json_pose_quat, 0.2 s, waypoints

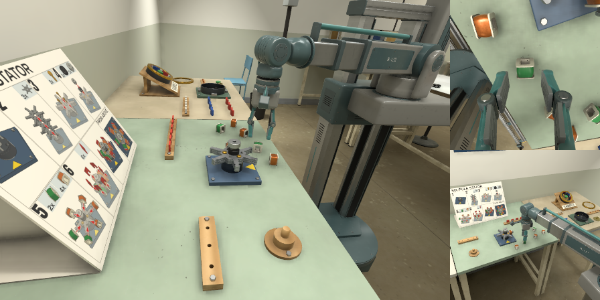R 239 -581 915, 0 0 -100, -29 -96 0, 40. Camera 885 -799 1204, -87 16 -47, 14 99 7
{"arm": {"position": [0.239, -0.581, 0.915], "rotation": [0.000, -0.989, 0.149, -0.001], "gripper": 0.040}}

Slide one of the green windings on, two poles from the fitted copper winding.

{"arm": {"position": [0.240, -0.581, 0.906]}}
